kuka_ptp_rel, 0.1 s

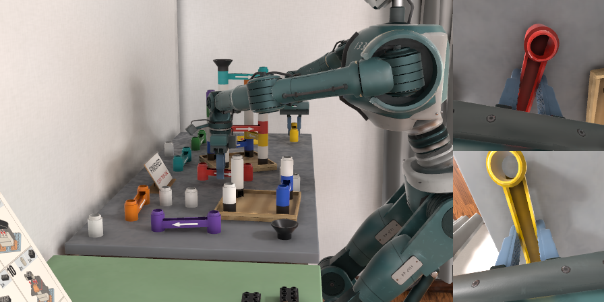R joints 94 84 -128 45 -65 67 46, 287 -745 33, 0 0 -100, 100 0 0, 23. L joints 79 -9 -97 54 -96 79 65, 491 -100 34, 0 0 -100, 2 -100 0, 23. Torso joints 302. Base. Camera 268 1616 486, 12 -97 -22, -99 -12 -1

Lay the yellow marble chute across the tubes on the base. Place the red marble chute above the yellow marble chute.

R: PTP_REL {A1 3.57, A2 1.58, A3 2.51, A4 1.53, A5 -5.01, A6 3.82, A7 1.32}
R: GRIP(0.0)
L: PTP_REL {A1 1.69, A2 3.06, A3 0.72, A4 6.01, A5 0.57, A6 1.37, A7 2.72}
L: GRIP(0.0)
